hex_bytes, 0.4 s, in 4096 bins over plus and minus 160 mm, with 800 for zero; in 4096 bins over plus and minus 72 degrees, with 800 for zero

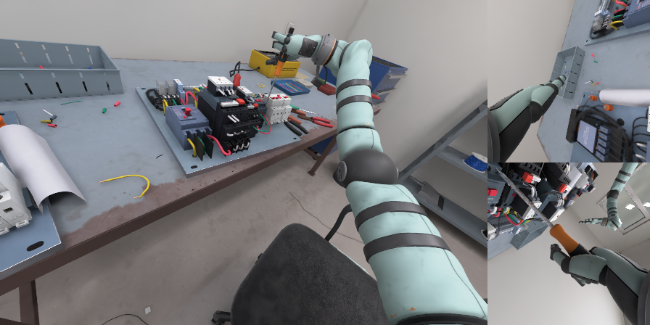R 90 53 556, -66 -1 75, -75 -3 -66, 0, tips 64 54 78, 15 34 55, 5 37 57. L -368 82 193, -22 96 -16, 28 -9 -96, 24, tips 47 -87 63, 22 -121 81, 4 -127 89. Base. Head -28 15. Camera 315, 16 65 74, 97 -24 0

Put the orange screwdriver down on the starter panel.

800800800800800800FFF6F386E7A983E7FE808800800800800800800800800800B2F800800800800800800800800800800800800800800
